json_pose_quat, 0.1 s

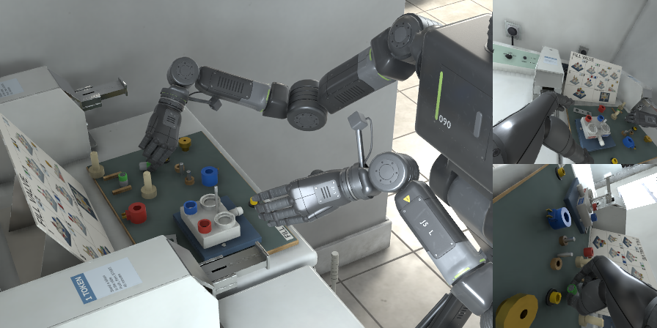R 537 -488 32, 54 -17 -83, 31 95 1, 5, tips 15 32 124, 15 61 126, 7 44 70, -10 40 62, -21 39 56. L 429 -44 215, 7 -82 -57, -100 -8 0, 96, tips 15 12 123, 21 -106 124, 4 -106 125, -13 -107 122, -28 -104 102. Base. Camera 1008 991 1141, -35 -73 -59, -89 46 -3
{"right": {"position": [0.537, -0.488, 0.032], "rotation": [0.293, 0.154, 0.943, -0.041], "gripper": 0.005, "thumb": [0.015, 0.032, 0.124], "index": [0.015, 0.061, 0.126], "middle": [0.007, 0.044, 0.070], "ring": [-0.010, 0.040, 0.062], "little": [-0.021, 0.039, 0.056]}, "left": {"position": [0.429, -0.044, 0.215], "rotation": [0.312, 0.652, -0.601, 0.340], "gripper": 0.096, "thumb": [0.015, 0.012, 0.123], "index": [0.021, -0.106, 0.124], "middle": [0.004, -0.106, 0.125], "ring": [-0.013, -0.107, 0.122], "little": [-0.028, -0.104, 0.102]}, "base": [0.000, 0.000, 0.000]}

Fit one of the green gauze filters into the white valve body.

{"right": {"position": [0.537, -0.487, 0.037], "rotation": [0.264, 0.193, 0.945, -0.018], "gripper": 0.000, "thumb": [0.016, 0.039, 0.122], "index": [0.016, 0.054, 0.123], "middle": [0.007, 0.044, 0.067], "ring": [-0.010, 0.040, 0.059], "little": [-0.020, 0.040, 0.054]}}
